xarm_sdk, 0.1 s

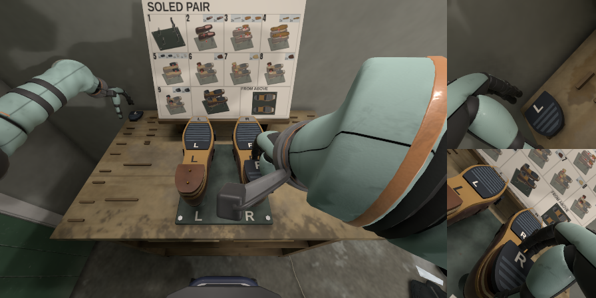R 377 -66 190, 0 0 -100, 100 3 0, 55, tips 12 5 104, 18 72 106, 4 73 105. L 751 398 60, 0 0 -100, -100 3 0, 81, tips 12 8 104, 18 -87 105, 4 -86 105. Base. Head 0 33. Camera 237 1 420, 64 0 -77, 0 -100 0
right.set_servo_cartesian([376.7, -65.6, 189.7, 179.8, 0.1, 91.5])
right.set_gripper_position(576)
right.move_thumb(12.0, 5.3, 104.4)
right.move_index(18.0, 72.1, 105.7)
right.move_middle(3.5, 73.0, 105.4)
left.set_servo_cartesian([751.4, 398.3, 60.0, -180.0, -0.2, -91.6])
left.set_gripper_position(850)
left.move_thumb(12.4, 8.1, 103.9)
left.move_index(17.6, -86.7, 105.0)
left.move_middle(3.7, -86.2, 105.1)
base.move(0.0, 0.0, 0.0)
head.move(0.1, 32.6)

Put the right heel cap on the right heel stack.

right.set_servo_cartesian([377.5, -66.4, 189.3, 179.7, 0.1, 91.5])
right.set_gripper_position(416)
right.move_thumb(13.1, 20.5, 103.5)
right.move_index(17.3, 61.7, 104.7)
right.move_middle(3.6, 67.4, 104.2)
left.set_servo_cartesian([751.5, 398.0, 60.1, -179.9, -0.2, -91.7])
left.move_thumb(12.4, 8.3, 104.5)
left.move_index(17.6, -86.9, 104.5)
left.move_middle(3.7, -86.4, 105.1)
head.move(-0.1, 32.4)
